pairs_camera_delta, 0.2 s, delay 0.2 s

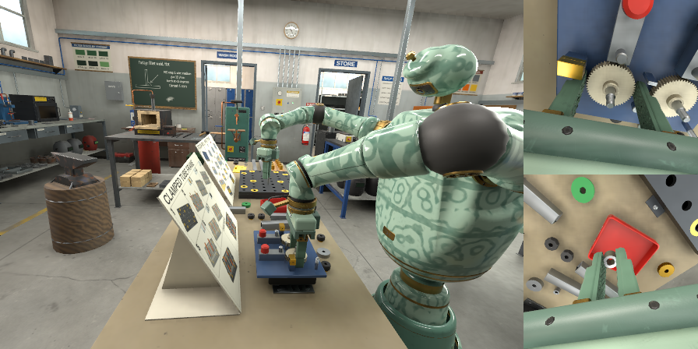R 20 4 1013, -5 96 27, 46 -22 86, 14. L 88 200 603, -5 96 26, -7 -26 96, 58. Base. Camera 1264, 5 -96 -27

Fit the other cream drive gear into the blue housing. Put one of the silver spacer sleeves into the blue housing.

R: position x=+0 y=+0 z=+0 grip=-14 | L: position x=+1 y=-8 z=-2 rotation rx=-0.3 ry=-0.1 rz=+0.2 grip=+1 | base forward=+0 left=+0 turn_left=+0.0
